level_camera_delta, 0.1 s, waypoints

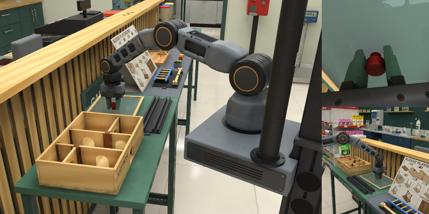R -201 574 1281, 0 100 0, 99 0 -13, 27. Base. Camera 600, 0 41 91, 100 -1 0

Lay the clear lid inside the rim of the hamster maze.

R500449500500500500473 B501500500
